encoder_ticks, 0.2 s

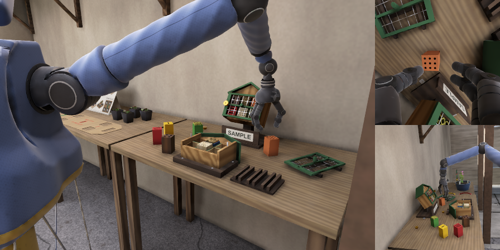R joints 7 117 -26 93 -67 21 -15, 491 -915 153, 5 -8 -100, -26 96 -9, 59, tips 0 -42 177, 15 40 178, -15 40 178. Torso joints 589. Base. Camera -648 -688 480, 95 12 -28, 13 -99 -1
2126,3383,1748,3101,1284,2289,1879,59,0,-42,177,15,40,178,-15,40,178,589,0,0,2048

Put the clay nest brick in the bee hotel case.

2056,3360,1808,3022,1248,2330,1792,60,0,-42,177,15,40,178,-15,40,178,590,0,0,2048
